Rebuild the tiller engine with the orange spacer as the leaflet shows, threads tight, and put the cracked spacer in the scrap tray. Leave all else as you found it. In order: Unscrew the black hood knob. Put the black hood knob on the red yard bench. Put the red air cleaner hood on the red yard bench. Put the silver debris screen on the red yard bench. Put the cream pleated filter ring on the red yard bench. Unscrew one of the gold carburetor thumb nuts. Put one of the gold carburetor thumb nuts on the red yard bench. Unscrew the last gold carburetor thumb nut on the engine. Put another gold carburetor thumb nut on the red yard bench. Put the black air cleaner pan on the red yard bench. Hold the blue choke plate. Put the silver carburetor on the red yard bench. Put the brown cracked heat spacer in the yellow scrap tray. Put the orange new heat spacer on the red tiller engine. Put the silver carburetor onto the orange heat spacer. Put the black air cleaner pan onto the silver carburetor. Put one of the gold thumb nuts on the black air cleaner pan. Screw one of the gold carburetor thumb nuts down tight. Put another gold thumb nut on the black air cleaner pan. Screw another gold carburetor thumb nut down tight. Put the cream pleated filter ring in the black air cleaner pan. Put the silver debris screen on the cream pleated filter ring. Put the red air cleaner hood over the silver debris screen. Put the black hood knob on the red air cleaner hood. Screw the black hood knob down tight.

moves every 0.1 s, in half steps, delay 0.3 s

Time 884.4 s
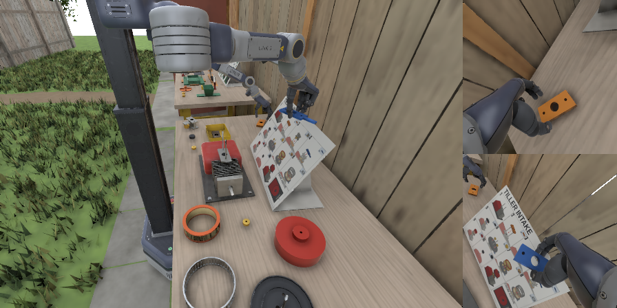C534 R556567416500600500580500560034t514521624i524571625m507571625r490543556l478542551e479508346 L554638569500600500405500532060t515490624i524416625m506416625r490460566l479461560e461551584

L497526499
Rt503521495 L497526499
L497520499
L497514499t500495500i500504500m500504500
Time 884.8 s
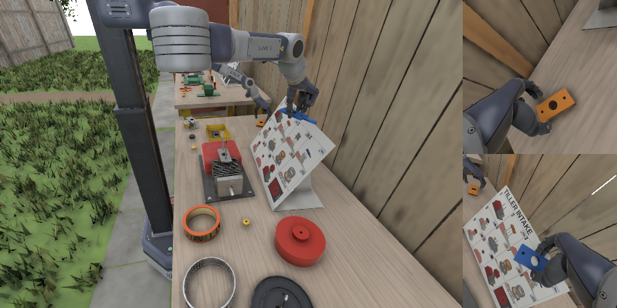C534 R555567416500600500580500560034t514521624i524571625m507571625r490543556l478542551e479508346 L553641570500600500405500532060t515490624i524416625m506416625r490460566l479461560e461552583

L500508500t500487500i500512500m500512500
L498504501i500512500m500512500
Lt500498500i500503500m500504500
L497500499t500496499i500501499r500500499l500500499
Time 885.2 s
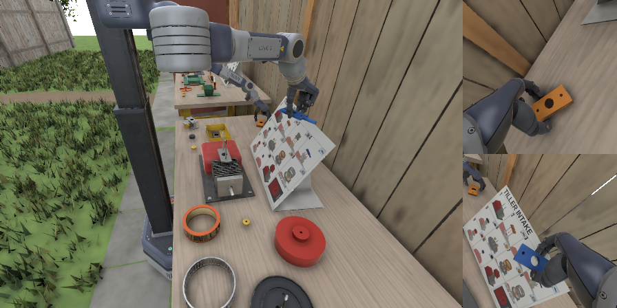C534 R556567416500600500580500560034t515521624i524571625m507571625r490543556l478542551e479508346 L553645570500600500405500532054t515488624i524419625m506418625r490460566l479461560e462556581

Lt501487497i499504499m500503498r500500497l500500497
Lt502479496i499509499m500508498
L499496498t502482497i499509499m500508498r500500497l501500497
L499484498t501481496i499512498m500511497r500500497
L498470501t501481496i499513498m500512497r500500497l501499498
